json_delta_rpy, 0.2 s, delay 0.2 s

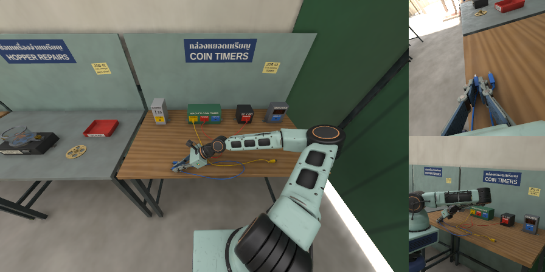R 402 271 24, 0 77 -64, 100 0 0, 11. Base. Camera 2 133 651, 71 -1 -70, -2 -100 0

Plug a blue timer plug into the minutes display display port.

{"arm": {"position": {"x": 4.1, "y": -9.9, "z": 40.1}, "rotation": {"roll": -0.8, "pitch": -1.5, "yaw": -1.2}, "grip": 0.00}}
